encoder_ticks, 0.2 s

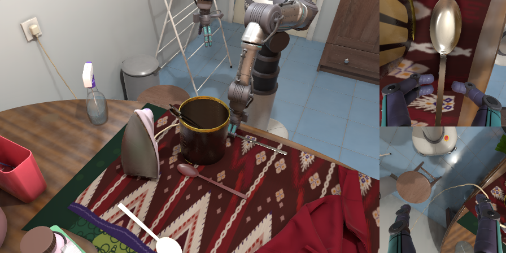R joints 134 -12 48 79 -30 -63 -33, 322 50 913, 0 0 -100, 0 100 0, 83, tips 0 -50 96, 8 49 97, -8 49 97. L joints 112 24 -19 85 21 -27 -5, 316 372 718, 0 0 -100, -72 -69 0, 21, tips 0 16 84, 8 -16 84, -8 -16 84. Torso joints 238. Camera 683 1040 1456, -21 -69 -69, -96 30 0
3568,1915,2590,2951,1709,1334,1676,83,0,-50,96,8,49,97,-8,49,97,3320,2320,1829,3019,2292,1746,1996,21,0,16,84,8,-16,84,-8,-16,84,238

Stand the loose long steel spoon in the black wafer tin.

3568,1915,2590,2951,1709,1334,1676,83,0,-50,96,8,49,97,-8,49,97,3285,2329,1847,2994,2295,1757,1994,20,0,16,84,8,-16,85,-8,-16,85,238
